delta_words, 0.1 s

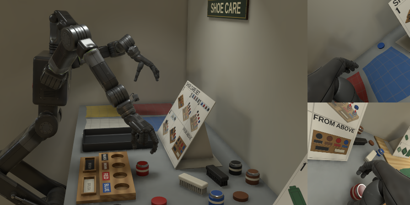R -37 516 1280, 0 100 0, 87 0 -49, 66, tips 15 7 124, 24 88 125, 6 88 125, -10 40 66, -22 39 60. L -39 369 1901, 0 100 0, -99 0 -15, 96, tips 15 12 123, 21 -106 124, 4 -106 125, -13 -107 122, -28 -104 102. Base. Camera 602, 0 25 97, 100 0 0

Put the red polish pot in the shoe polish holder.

R left 1 down 7 near 23 cw 8 open 2t500499500i500500500m500500500r500500500l500500500 L right 0 tipaway 0
